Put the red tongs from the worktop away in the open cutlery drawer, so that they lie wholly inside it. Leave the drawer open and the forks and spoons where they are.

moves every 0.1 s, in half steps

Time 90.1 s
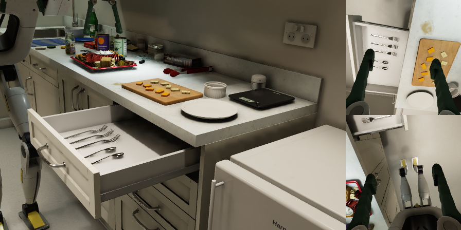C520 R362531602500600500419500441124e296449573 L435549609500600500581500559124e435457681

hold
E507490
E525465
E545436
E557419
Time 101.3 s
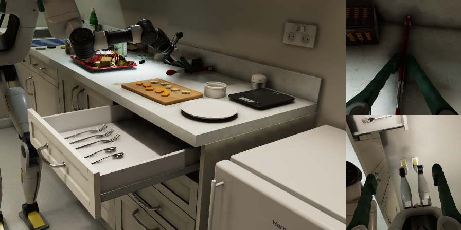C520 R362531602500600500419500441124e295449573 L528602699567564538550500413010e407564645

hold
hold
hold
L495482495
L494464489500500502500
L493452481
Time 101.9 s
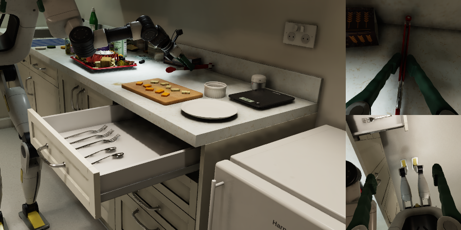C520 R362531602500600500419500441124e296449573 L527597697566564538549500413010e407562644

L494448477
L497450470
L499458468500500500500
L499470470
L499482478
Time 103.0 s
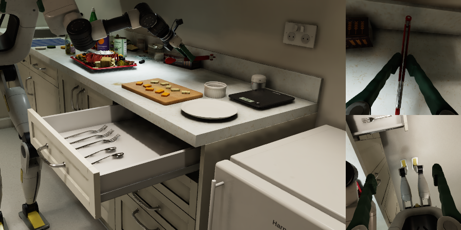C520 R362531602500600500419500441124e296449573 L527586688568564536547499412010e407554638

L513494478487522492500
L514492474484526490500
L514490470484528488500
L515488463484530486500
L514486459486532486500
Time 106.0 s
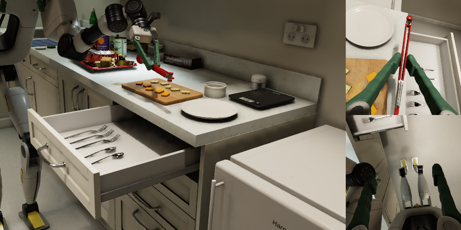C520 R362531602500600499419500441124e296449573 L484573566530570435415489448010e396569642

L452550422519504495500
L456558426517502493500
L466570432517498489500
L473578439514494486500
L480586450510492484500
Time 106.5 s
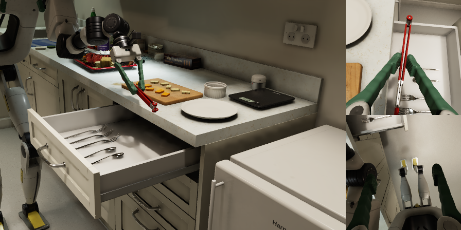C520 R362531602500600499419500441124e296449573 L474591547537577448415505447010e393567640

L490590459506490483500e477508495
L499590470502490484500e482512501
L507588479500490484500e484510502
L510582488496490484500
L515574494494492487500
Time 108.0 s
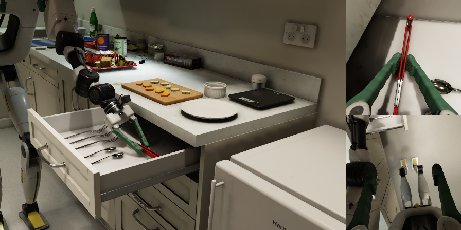C520 R362531602500600500419500441124e295449573 L480638540563563454429522434010e394564637

L500504500500500500500e505488493
hold
hold
L500498500500500500522
L500496500500500500540
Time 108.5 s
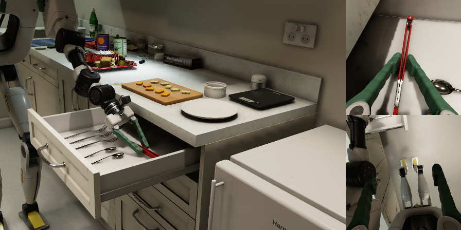C520 R362531602500600500419500441124e296449573 L480639540563563454429522434013e395562636

L500496498500500500540
L500496498500500500534
hold
L498498500500500500511
L498492500
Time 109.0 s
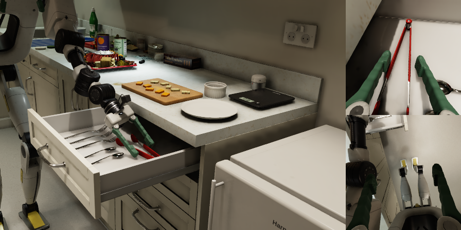C520 R362531602500600500419500441124e296449573 L480638540563562454429522434055e394563637

L496480499500500500506
L491466495
L500500500500500500503
hold
hold
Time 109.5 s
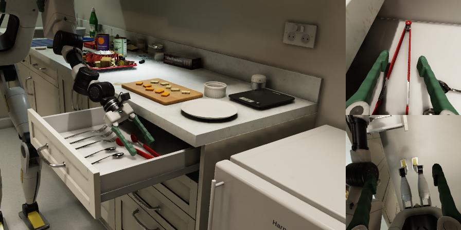C520 R362531602500600500419500441124e295449573 L480636539563563454429522434065e392565637

hold
hold
L500498498
L499492492498502502500
L500484484499506504500
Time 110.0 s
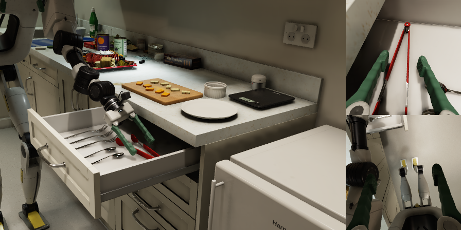C520 R362531602500600500419500441124e296449573 L480635538561563452428521434065e392564637

L498476476499508504500
L501468467497510507500
L501458464495512509500
L505446463495512509500
L509440464495512509500
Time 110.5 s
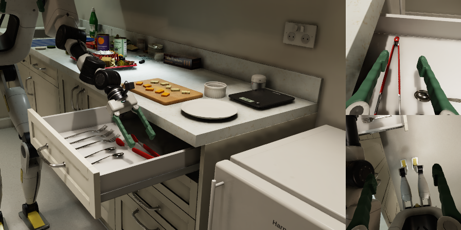C520 R362531602500600500419500441124e295449573 L480624529552565445420514441065e396559635

L513430466495512509500
L512426474497510509500
L513424480499508506507
L516422487499506504500e514480498
L517422493498504502522
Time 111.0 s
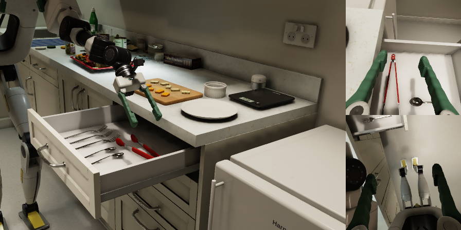C520 R362531602500600500419500441124e296449573 L484603523544567440415508447074e402550632

L516428498
L512430496498502500516
L508446499
L506462501
L504480501
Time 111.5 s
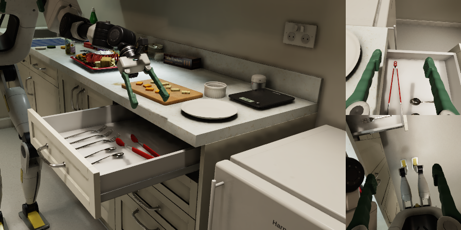C520 R362531602500600500419500441124e295449573 L487588523543566438415507448095e402546631

L502494500
hold
hold
hold
hold
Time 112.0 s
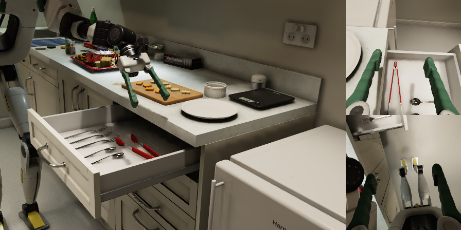C520 R362531602500600500419500441124e295449573 L487588523543566439415507448095e402546631

hold
hold
hold
hold
hold
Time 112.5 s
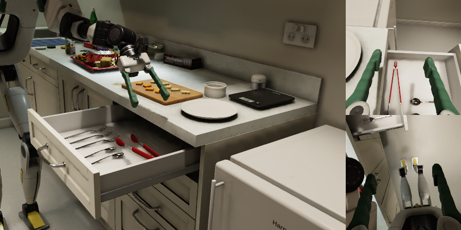C520 R362531602500600500419500441124e295449573 L487588523543566439415507448095e402546631

done
